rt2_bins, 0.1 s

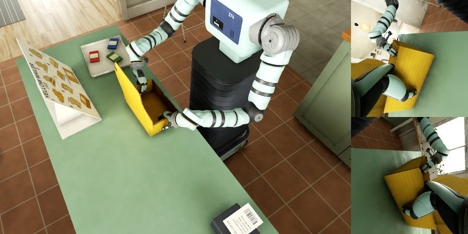R 476 -130 847, 44 8 -89, 1 100 9, 6, tips 13 31 103, 18 49 104, 4 50 104. L 487 107 845, 45 -12 -89, 9 99 -9, 6, tips 12 -32 103, 18 -50 105, 4 -50 105. Base. Camera 763 625 1775, -31 -47 -83, -82 57 -1

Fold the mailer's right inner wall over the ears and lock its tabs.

0 129 129 128 130 127 130 253 128 126 129 128 129 129 128 128 128 128 128 128 128 128 128 254 128 128 128 128 128 128 128 128 128 128 128 128
